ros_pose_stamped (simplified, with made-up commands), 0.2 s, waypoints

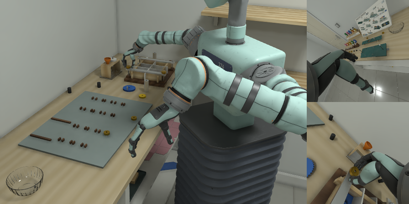R 121 -798 90, 3 4 -100, 69 -72 -1, 29, tips 12 18 105, 20 59 105, 5 59 105. L 483 315 361, 0 0 -100, -100 0 0, 81, tips 13 10 103, 18 -89 104, 3 -90 105. Base. Camera 754 893 828, -38 -79 -48, -91 42 2
right_pose: {position: {x: 0.1214, y: -0.7985, z: 0.0901}, orientation: {x: -0.927, y: -0.375, z: -0.021, w: 0.011}}
right_gripper: {position: 0.0292}
right_thumb: {thumb_x: 0.0119, thumb_y: 0.0176, thumb_z: 0.1046}
right_index: {index_x: 0.0197, index_y: 0.0595, index_z: 0.1051}
right_middle: {middle_x: 0.0047, middle_y: 0.0593, middle_z: 0.1045}
left_pose: {position: {x: 0.4834, y: 0.3149, z: 0.3614}, orientation: {x: 0.707, y: -0.707, z: 0.000, w: 0.000}}
left_gripper: {position: 0.0806}
left_thumb: {thumb_x: 0.0127, thumb_y: 0.0103, thumb_z: 0.1033}
left_index: {index_x: 0.0178, index_y: -0.0890, index_z: 0.1043}
left_middle: {middle_x: 0.0034, middle_y: -0.0895, middle_z: 0.1053}
base: {forward: 0.0000, left: 0.0000, turn_left: 0.000}

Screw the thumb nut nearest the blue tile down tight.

right_pose: {position: {x: 0.1218, y: -0.7992, z: 0.0893}, orientation: {x: -0.821, y: -0.570, z: -0.025, w: 0.006}}
right_gripper: {position: 0.0298}
right_thumb: {thumb_x: 0.0121, thumb_y: 0.0169, thumb_z: 0.1046}
right_index: {index_x: 0.0199, index_y: 0.0599, index_z: 0.1051}
right_middle: {middle_x: 0.0057, middle_y: 0.0602, middle_z: 0.1055}
left_pose: {position: {x: 0.4835, y: 0.3147, z: 0.3614}, orientation: {x: 0.708, y: -0.707, z: 0.000, w: 0.000}}
base: {forward: -0.0001, left: -0.0001, turn_left: 0.000}
